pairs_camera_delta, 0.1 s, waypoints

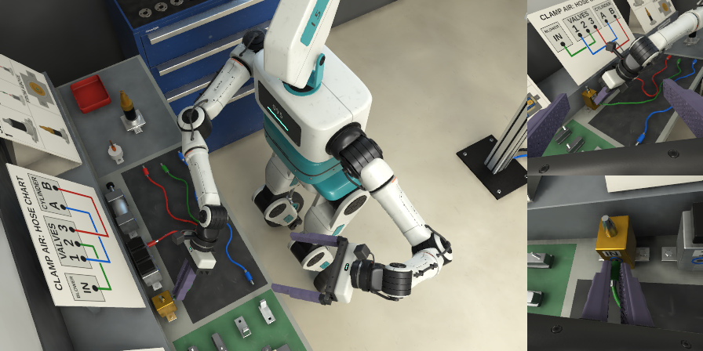R -235 327 1457, -40 84 35, -44 -52 73, 12. L 55 204 1238, -89 -8 45, 34 -78 52, 128. Base. Camera 1463, -2 -51 -86

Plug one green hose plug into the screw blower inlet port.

R: position x=-29 y=+4 z=-3 rotation rx=-0.7 ry=-1.3 rz=+2.3 grip=-12 | L: position x=-2 y=+1 z=+0 rotation rx=+0.1 ry=+0.1 rz=+0.0 | base forward=+0 left=+0 turn_left=+0.0
